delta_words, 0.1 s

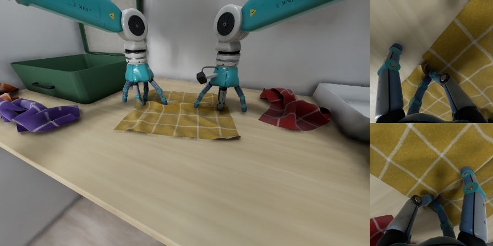R 112 197 382, 0 100 0, 18 0 98, 0, tips 0 -3 123, 76 0 122, 0 7 123, -75 0 122. L -142 197 428, 0 100 0, 17 0 99, 0, tips 0 3 124, 75 0 122, 0 -8 123, -75 0 122. Base. Head 6 34. Camera 1014, 0 56 83, 100 0 0

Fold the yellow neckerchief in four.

R up 14 tipaway 0 open 1t500527477i501500499m500463465r500500500 L up 13 tipaway 0t500470474i500500500m500537466
